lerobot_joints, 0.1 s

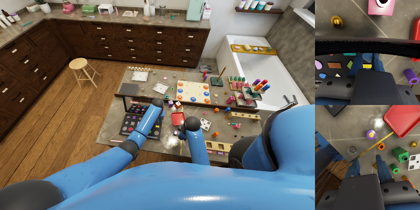R joints 0 -23 135 0 -108 -46, 299 -214 132, 8 0 -100, 72 -69 6, 42. L joints -37 24 67 0 -91 10, 476 -87 46, 0 0 -100, -46 -89 0, 25. Torso joints 802. Base. Camera 98 -13 864, 53 -10 -84, -18 -98 0
{"right_j1.pos": -0.4, "right_j2.pos": -22.8, "right_j3.pos": 135.4, "right_j4.pos": -0.1, "right_j5.pos": -107.9, "right_j6.pos": -46.2, "right_grip.pos": 44, "left_j1.pos": -37.3, "left_j2.pos": 23.9, "left_j3.pos": 67.4, "left_j4.pos": 0.1, "left_j5.pos": -91.5, "left_j6.pos": 9.9, "left_grip.pos": 26, "t1.pos": 801.7, "forward.pos": 0.0, "left.pos": 0.0, "turn_left.pos": 0.0}

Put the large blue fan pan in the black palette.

{"right_j1.pos": -0.5, "right_j2.pos": -22.8, "right_j3.pos": 135.4, "right_j4.pos": -0.1, "right_j5.pos": -107.9, "right_j6.pos": -46.2, "right_grip.pos": 44, "left_j1.pos": -37.3, "left_j2.pos": 24.1, "left_j3.pos": 64.3, "left_j4.pos": 0.1, "left_j5.pos": -88.4, "left_j6.pos": 9.9, "left_grip.pos": 22, "t1.pos": 801.8, "forward.pos": 0.1, "left.pos": -0.1, "turn_left.pos": 0.0}
